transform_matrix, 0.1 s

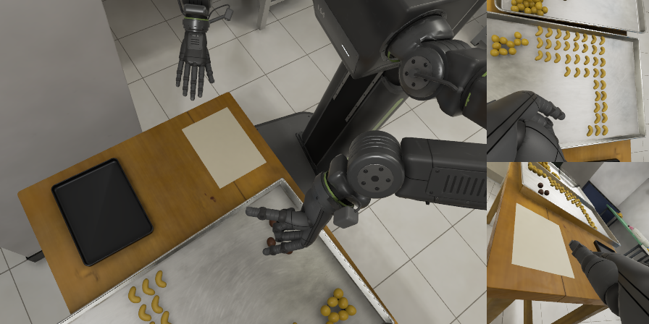R 393 -117 836, 6 13 -99, 41 90 14, 23, tips 47 87 63, 22 118 84, 4 127 89, -15 122 82, -34 103 72. L 455 353 1065, 87 -31 -39, 19 -54 82, 61, tips 13 11 103, 13 -89 104, 5 -37 62, -8 -34 56, -18 -33 50. Base. Camera 581 437 1610, -24 -34 -91, -92 37 11
right matrix: -0.912 0.407 0.056 0.393 0.411 0.903 0.129 -0.117 0.002 0.140 -0.990 0.836; gripper: 0.023; thumb: 0.047 0.087 0.063; index: 0.022 0.118 0.084; middle: 0.004 0.127 0.089; ring: -0.015 0.122 0.082; little: -0.034 0.103 0.072
left matrix: 0.465 0.186 0.866 0.455 0.787 -0.535 -0.307 0.353 0.407 0.824 -0.395 1.065; gripper: 0.061; thumb: 0.013 0.011 0.103; index: 0.013 -0.089 0.104; middle: 0.005 -0.037 0.062; ring: -0.008 -0.034 0.056; little: -0.018 -0.033 0.050
base: 0.000 0.000 0.000

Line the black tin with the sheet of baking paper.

right matrix: -0.912 0.407 0.055 0.393 0.411 0.903 0.129 -0.117 0.003 0.140 -0.990 0.836; index: 0.022 0.121 0.081; middle: 0.004 0.130 0.085; ring: -0.015 0.121 0.082
left matrix: 0.378 0.275 0.884 0.452 0.892 0.146 -0.427 0.270 -0.246 0.950 -0.190 0.992; thumb: 0.013 0.010 0.103; index: 0.014 -0.089 0.104; middle: 0.006 -0.037 0.062; ring: -0.009 -0.034 0.055
